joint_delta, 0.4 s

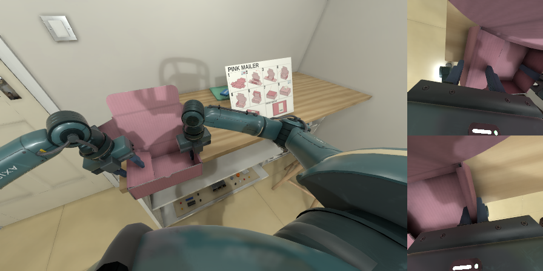R joints 61 38 -65 111 66 -101 66, 433 -148 824, 9 0 -100, -1 -100 0, 9. L joints 71 35 -71 110 -102 86 -109, 435 66 866, 9 -27 -96, 0 -96 27, 50. Torso joints 307. Base. Head -25 42. Camera 105 -35 1241, 67 -31 -67, -42 -91 0

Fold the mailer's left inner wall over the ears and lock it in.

R500500500499504499494491 L536415420449448594538500 B500500500
